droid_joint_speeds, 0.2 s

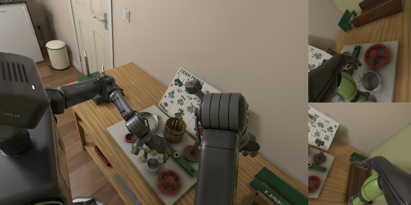R joints 127 45 -82 91 -90 97 -134, 487 -221 463, 0 0 -100, 100 0 0, 96, tips 15 -12 123, 21 106 124, 4 106 125, -13 107 122, -28 104 102. L joints 77 30 -86 114 48 -71 57, 452 2 102, 0 1 -100, -85 53 0, 71, tips 15 -4 124, 24 -90 125, 6 -90 125, -10 -40 66, -21 -39 60. Torso joints 397. Base. Camera 172 -366 856, 39 63 -67, 90 -42 12

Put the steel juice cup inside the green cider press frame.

[0.00, 0.00, 0.00, 0.00, 0.00, 0.00, 0.00, 0.00, 0.000, 0.000, 0.000, 0.000, 0.000, 0.000, 0.000, 0.000, 0.000, 0.000, 0.000, 0.000, 0.000, 0.000, 0.000, -0.05, -0.03, -0.04, -0.01, -0.05, 0.02, 0.00, 0.26, 0.000, 0.000, 0.000, 0.000, 0.000, 0.000, 0.000, 0.000, 0.000, 0.000, 0.000, 0.000, 0.000, 0.000, 0.000, 0.000, 0.000, 0.000, 0.00]
